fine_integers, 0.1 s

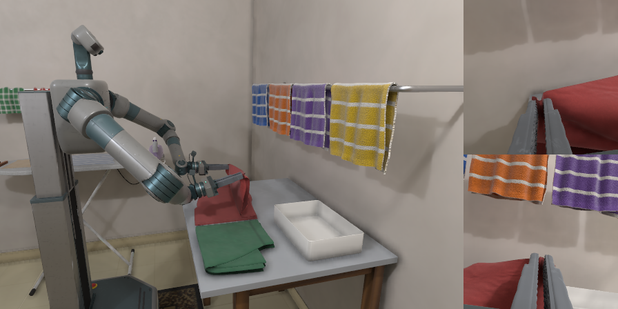R 679 -194 995, 97 0 26, 0 -100 0, 8. L 708 188 926, 100 1 -6, 1 -100 0, 10. Base. Camera 349 -1352 1392, 24 94 -24, 97 -25 0
67934,-19406,99461,19127,-31,24900,839,70799,18834,92606,-22876,-82,-21494,1045,0,0,0

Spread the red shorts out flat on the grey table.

64153,-19409,95910,20240,-76,24033,436,68769,18798,90823,-23542,-90,-20771,542,3,0,0
